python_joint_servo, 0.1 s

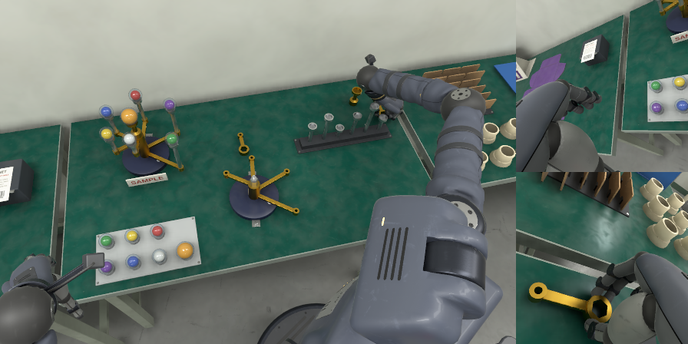R joints 92 67 -122 65 73 -87 140, 444 -666 17, 7 -7 -99, -71 -70 0, 24, tips 15 26 124, 24 65 125, 6 65 125, -10 40 64, -21 39 58. L joints 62 73 -25 115 77 -98 31, 473 382 311, 0 0 -100, -100 0 0, 96, tips 15 12 123, 21 -106 124, 4 -106 125, -13 -107 122, -28 -104 102. Torso joints 645. Base. Camera 98 242 1008, 39 -36 -85, -67 -74 1
right.servo_j([1.613, 1.164, -2.125, 1.132, 1.282, -1.513, 2.445])
right.gripper.move(0.024)
right.move_thumb(0.015, 0.026, 0.124)
right.move_index(0.024, 0.065, 0.125)
right.move_middle(0.006, 0.065, 0.125)
right.move_ring(-0.010, 0.040, 0.064)
right.move_little(-0.021, 0.039, 0.058)
left.servo_j([1.082, 1.274, -0.430, 1.999, 1.336, -1.702, 0.538])
left.gripper.move(0.096)
left.move_thumb(0.015, 0.012, 0.123)
left.move_index(0.021, -0.106, 0.124)
left.move_middle(0.004, -0.106, 0.125)
left.move_ring(-0.013, -0.107, 0.122)
left.move_little(-0.028, -0.104, 0.102)
torso.move(0.645)
base.move(0.000, 0.000, 0.000)

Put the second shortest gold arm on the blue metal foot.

right.gripper.move(0.009)
right.move_thumb(0.017, 0.048, 0.117)
right.move_index(0.022, 0.054, 0.122)
right.move_middle(0.006, 0.053, 0.120)
right.move_ring(-0.010, 0.040, 0.061)
right.move_little(-0.021, 0.040, 0.056)
